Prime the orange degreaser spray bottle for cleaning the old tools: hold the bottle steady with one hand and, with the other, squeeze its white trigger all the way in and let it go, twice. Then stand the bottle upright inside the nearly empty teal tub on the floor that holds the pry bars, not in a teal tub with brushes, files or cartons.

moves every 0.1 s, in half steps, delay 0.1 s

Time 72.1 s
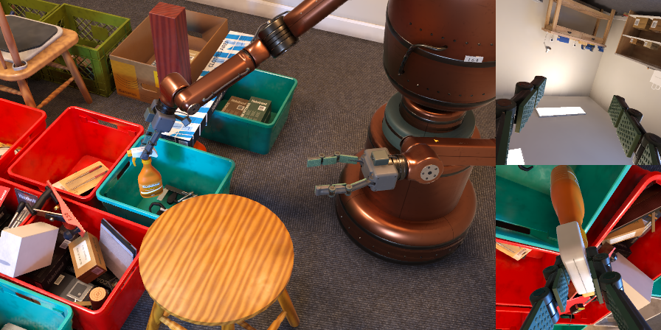C546 R414832583455588485530500405023e524744620 L542749480401500486514500401082e692757518

R504520496
hold
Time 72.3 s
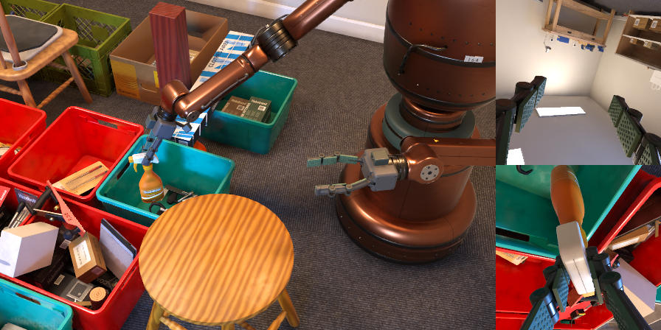C546 R414838583455588485530500405023e523743614 L542749480401500486514500401082e692757518

hold
hold
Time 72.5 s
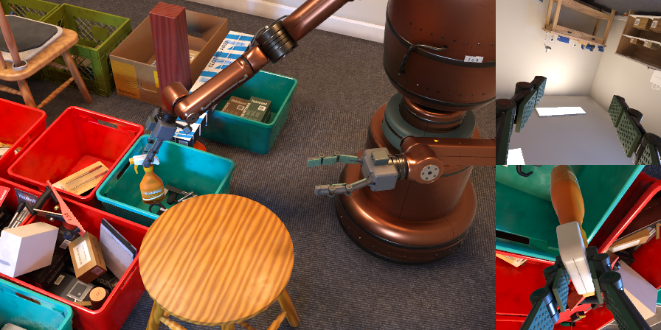C546 R414838583455588486530500405023e522743613 L542749480401500486514500401082e692757518

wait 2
R500494498
L504498500
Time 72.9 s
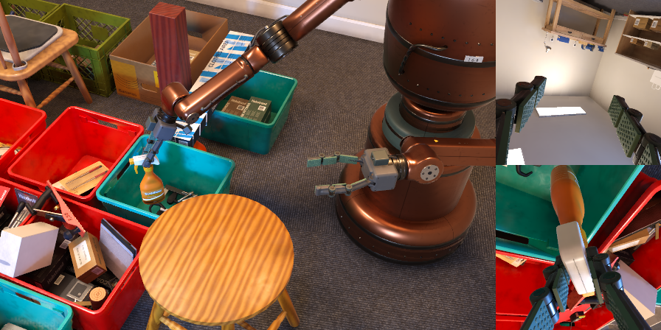C546 R414838583455588486530500405023e522743613 L542749480401500486514500401082e692757518

hold
hold
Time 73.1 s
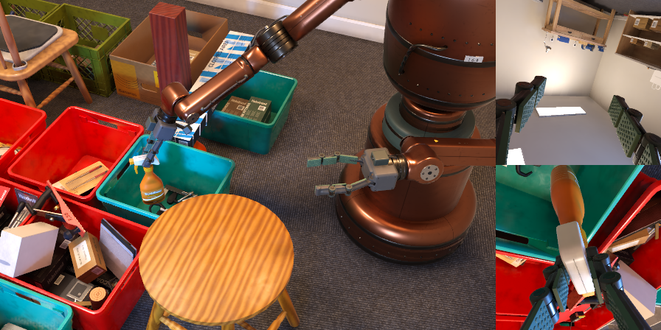C546 R414838583455588485530500405023e522743613 L542749480401500486514500401082e692757518

R500496500 L502498500
hold
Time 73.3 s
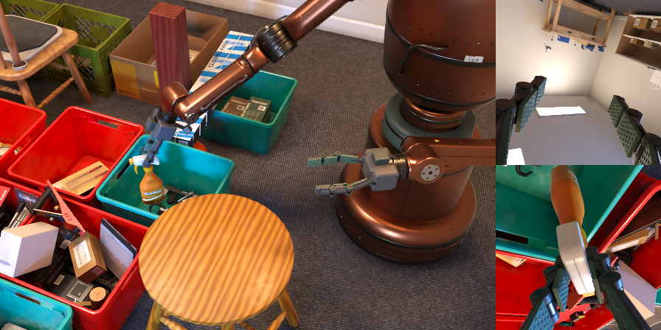C546 R414838583455588485530500405023e522743613 L543749480401500486514500401082e692757518

hold
R502498500 L500502500
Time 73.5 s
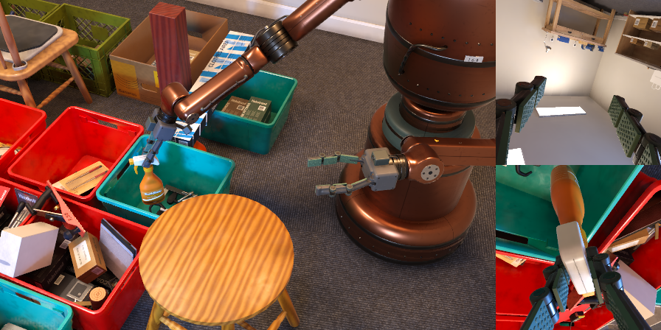C546 R414838583455588485530500405023e522743613 L542749480401500486514500401082e692757518

R502506500e502512502 L500510500e500512498
R502520502e502526504 L500524500e500526498
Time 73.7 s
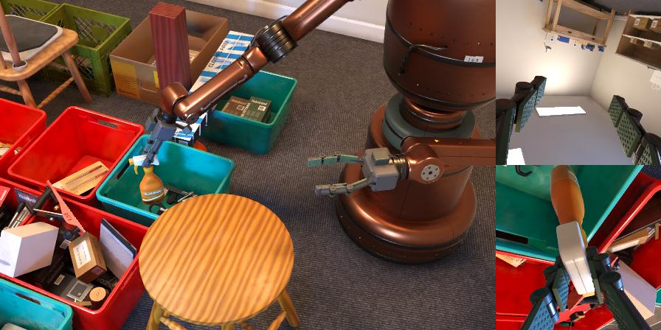C546 R414838583455588485530500405023e522743613 L542749480401500486514500401082e692757518

R502536502e501544506 L502540500e500544496
R502548502502500500500e502554504 L502550498e500556498
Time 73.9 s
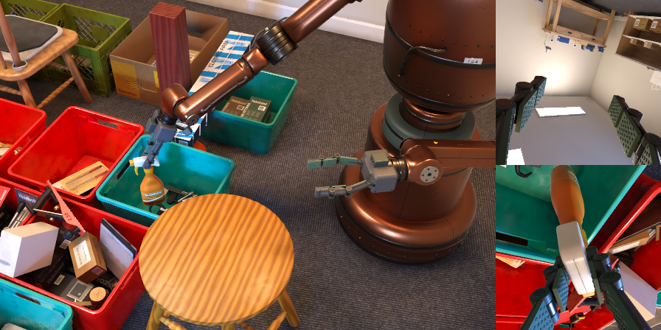C546 R414841583455588486530500405023e522744613 L542752480401500486514500401082e692759518

R502556502e500558498 L502560500e500562498
R500556502e498558498 L500560500e500562498
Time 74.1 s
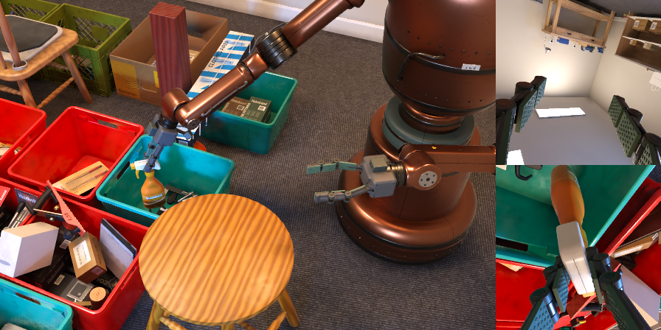C546 R414846583455588486530500405023e522749613 L542757480401500486514500401082e692763517

R500556502e500558500 L500560500502500500500e500562498
R500548502e501558508 L502552500e500562496
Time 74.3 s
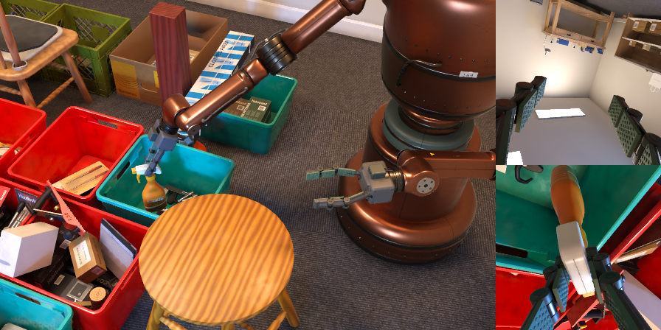C546 R414851583455588486531501405023e522754612 L542762480401501486514500401082e692769517

R500546502500500500500e501558510 L502550500e500562498
R502544500e501558510 L502550500e500562496
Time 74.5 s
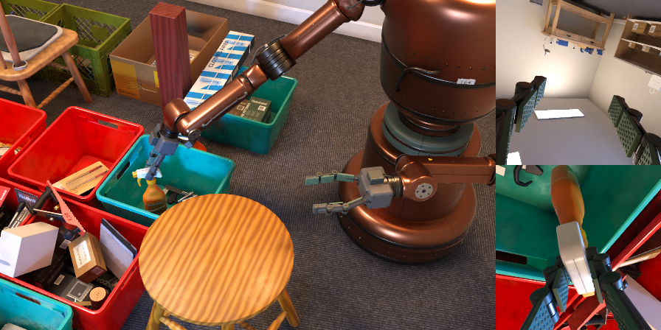C546 R414856583456589486531501405023e522759612 L542767480401501486514501401082e692774517

R500544500e501556510 L500548500e498560496
R502546500e501556508 L500548500e498560496
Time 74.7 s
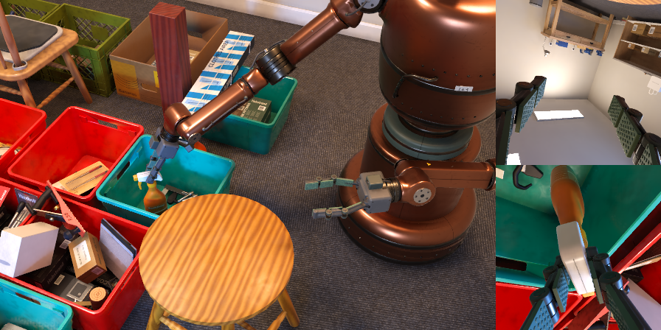C546 R414860583456589486531500405023e522764613 L542772480401501486514501401082e692779517

R502544500e501556508 L502546500e500560498
R500542500e501556508 L502548500e500560498
